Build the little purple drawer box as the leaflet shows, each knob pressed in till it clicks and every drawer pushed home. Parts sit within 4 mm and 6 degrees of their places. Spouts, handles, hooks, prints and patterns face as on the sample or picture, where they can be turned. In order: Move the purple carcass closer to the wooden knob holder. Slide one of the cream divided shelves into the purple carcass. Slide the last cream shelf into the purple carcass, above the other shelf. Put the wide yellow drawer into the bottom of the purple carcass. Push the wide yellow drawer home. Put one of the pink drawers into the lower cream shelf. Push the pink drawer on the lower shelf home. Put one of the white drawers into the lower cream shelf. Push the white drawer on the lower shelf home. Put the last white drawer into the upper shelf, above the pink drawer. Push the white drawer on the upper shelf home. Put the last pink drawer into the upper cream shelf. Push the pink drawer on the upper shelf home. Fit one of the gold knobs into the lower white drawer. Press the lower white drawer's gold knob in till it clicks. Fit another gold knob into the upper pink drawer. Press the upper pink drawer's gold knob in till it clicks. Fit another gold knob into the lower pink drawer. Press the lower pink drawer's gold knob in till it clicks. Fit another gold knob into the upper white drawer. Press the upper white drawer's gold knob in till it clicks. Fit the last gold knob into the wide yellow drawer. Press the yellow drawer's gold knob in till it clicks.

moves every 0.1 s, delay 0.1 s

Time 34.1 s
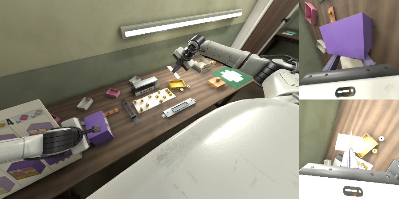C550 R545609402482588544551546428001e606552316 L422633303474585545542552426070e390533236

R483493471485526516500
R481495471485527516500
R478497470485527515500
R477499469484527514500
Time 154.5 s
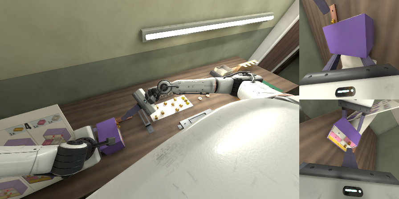C550 R467621315423559474438441552000e592568321 L439631295478585548536553423071e398528245

R495502506529485507500 L500507499
R495502506528484506500 L500503500
R496502506528484505532
R496502506528484505500
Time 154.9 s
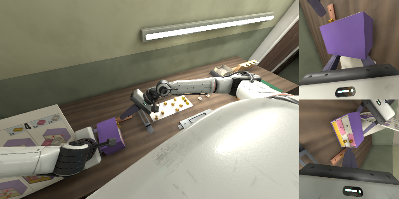C550 R465622318423561482437422505000e591569321 L440633294478585547536552423070e398529245

R495501506528484504500
R496502506528484503500
R496502506528484503500
R496502506528484502500
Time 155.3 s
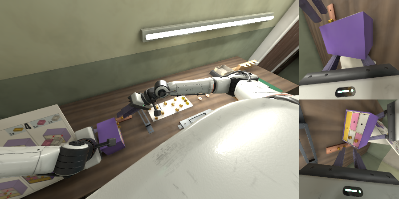C550 R463622321423563490446428456032e589569322 L440633294478585547536552422070e398529245

R495501506529483501500
R495502506528483500500
R496503506528483499500e493496505
R496502506528483499500
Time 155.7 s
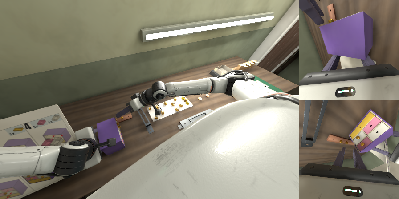C550 R461623323425566499464457417032e586568324 L440633294478585547536552423070e398529245

R496502506527483499500
R496506505527484499500
R496510505525485499500
R498512503515491499500
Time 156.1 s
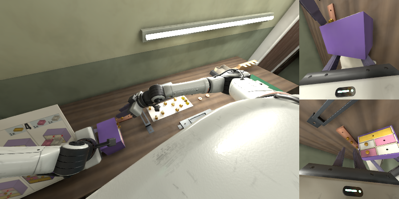C550 R459626326425566507487496401032e584569325 L440633294478585547536552423070e398529245

R500512501
R500508500500500500500
R500503501
hold
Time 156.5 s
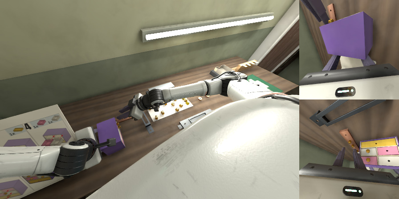C550 R459629326425566508490500401032e583570324 L440633294478585547536552423070e398529245

hold
hold
R501504500
R501509500500500499500
R501515500
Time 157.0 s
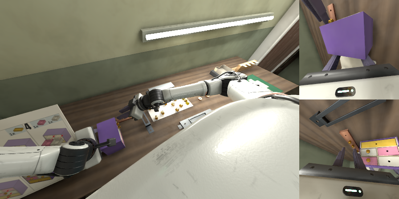C550 R459631326425566508489500401032e583571324 L440633294478585547536552423070e398529245

R501518501
R500513501e498503499
R500507500e498500501
hold
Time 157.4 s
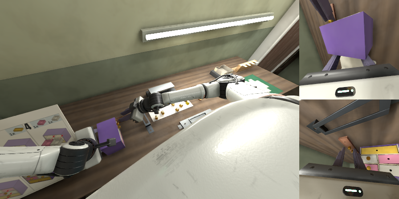C550 R459637327426566508489500401032e582573323 L440633294478585547536552423070e398529245

hold
hold
R500500500500500500468
hold
hold
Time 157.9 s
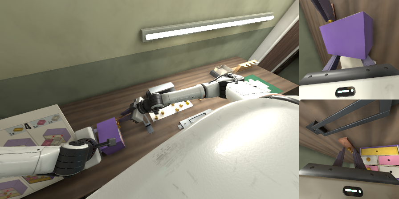C550 R460637326426566508489500401032e582573323 L440633294478585547536552423070e398529245

hold
hold
hold
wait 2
R500497500
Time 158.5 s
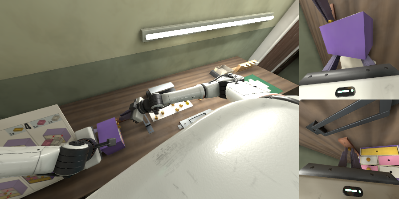C550 R460637326426566508489500401012e582573323 L440633294478585547536552423070e398529245

R500492500499501500500
R502484498494504500500
R503480495488508500500
R506485492482513499500
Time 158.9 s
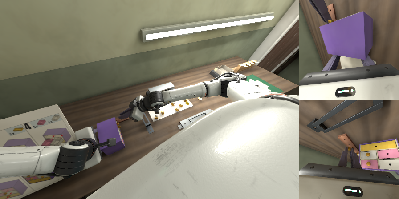C550 R460631325426567506483491402012e584571324 L440633294478585547536552423070e398529245

R508493490476518499500
R508498489474519499500
R508498488474519499500
R508498489474519498500e506500497
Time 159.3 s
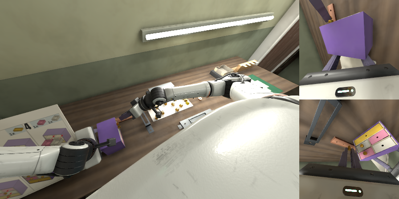C550 R464629320428570501457456421012e587572322 L440633294478585547536552423070e398529245

R508499489474520497500e505499498
R508499489475520497500
R508498489475520497500
R508498488475520496500
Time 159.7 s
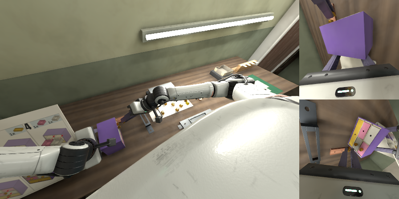C550 R468628316431572495435435461012e589572320 L440633294478585547536552423070e398529245

R508498489475520495500
R508499489475520495500
R509499489475520495500
R509498489476520494500
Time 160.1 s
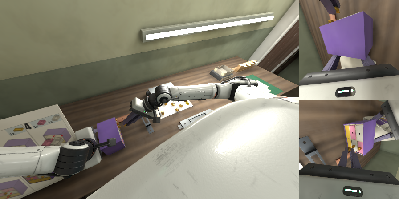C550 R471627310433573488426434509012e592573318 L440633294478585547536552423070e398529245

R508498488476520493500
R508498489476521493500e503498499
R508498489476521492500e504497500
R508499489476521492500
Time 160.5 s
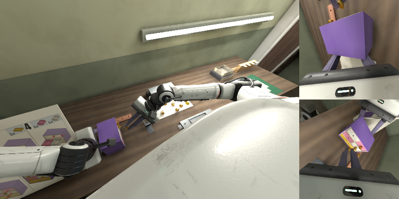C550 R475626305436575481430454554012e593573318 L440633294478585547536552423070e398529245

R508499489477521491500
R508499488477521491500
R506501488478520491500
R501509489483515493500
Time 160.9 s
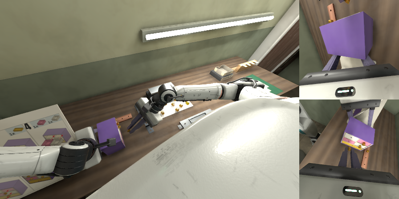C550 R478626300439575475449487585012e595573316 L440633294478585547536552423070e398529245

R495514491490509496500
R493510494496504498500
R493504497
R496501499500501500500
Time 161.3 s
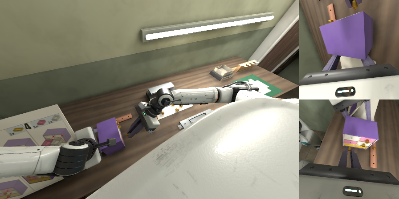C550 R476630297440575473456498590012e591577316 L440633294478585547536552423070e398529245

hold
hold
hold
hold
R497499498
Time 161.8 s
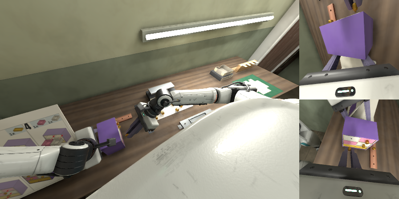C550 R475630297439575473457498590012e591577316 L440633294478585547536552423070e398529245

R494499497500499500500
R491500496
R490500496500500501500
R492500496
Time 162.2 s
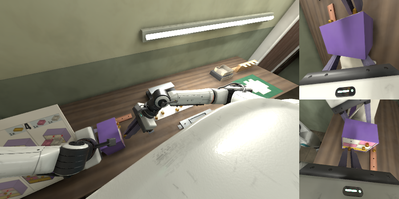C550 R472630296439575473456497590012e588580316 L440633294478585547536552423070e398529245

R496500498
R498500499
hold
hold
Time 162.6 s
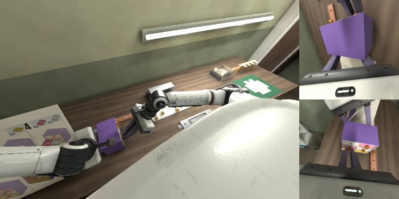C550 R471630295439575473456497590012e587581316 L440633294478585547536552423070e398529245

hold
R500500500500500500510
R500500500500500500509
hold
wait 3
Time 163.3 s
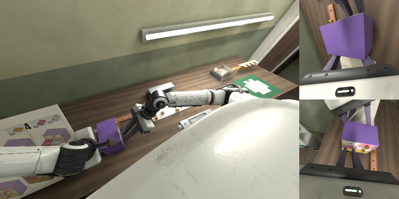C550 R471630295439574473456497590021e587581316 L440633294478585547536552423070e398529245

hold
hold
hold
hold
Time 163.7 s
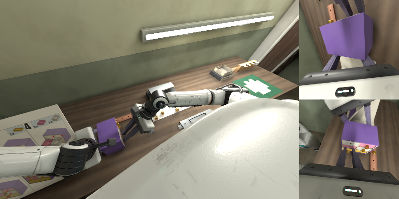C550 R471630295439574473456497590021e587581316 L440633294478585547536552423070e398529245

R504500502
R507500503
R508500503
R507500503
